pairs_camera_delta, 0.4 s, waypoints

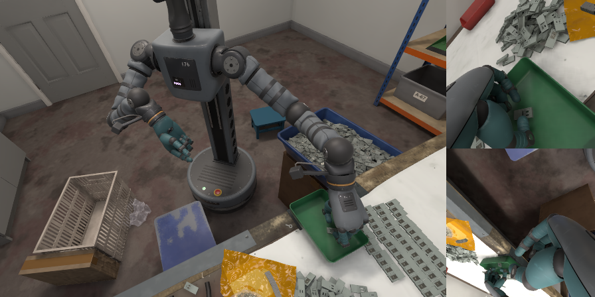R -101 22 634, 73 50 -46, 12 57 81, 5, tips 15 32 124, 16 61 125, 6 44 74, -10 40 66, -22 39 60. L 286 212 579, 12 66 74, -15 -73 67, 12, tips 17 -27 106, 18 -65 107, 6 -44 74, -10 -40 66, -21 -39 59. Camera 626, -12 -66 -74

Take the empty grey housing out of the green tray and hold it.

R: position x=+0 y=+0 z=+0 grip=-1 thumb thumb_x=+0 thumb_y=+0 thumb_z=+0 index index_x=+0 index_y=+1 index_z=+0 middle middle_x=+0 middle_y=+0 middle_z=+0 ring ring_x=+0 ring_y=+0 ring_z=+0 little little_x=+0 little_y=+0 little_z=+0 | L: position x=+1 y=+1 z=+1 rotation rx=+0.3 ry=+1.3 rz=+1.5 grip=+1 thumb thumb_x=+0 thumb_y=+0 thumb_z=+1 index index_x=-1 index_y=-3 index_z=+1 middle middle_x=+0 middle_y=+0 middle_z=+1 ring ring_x=-1 ring_y=+0 ring_z=+0 little little_x=+0 little_y=+0 little_z=+0
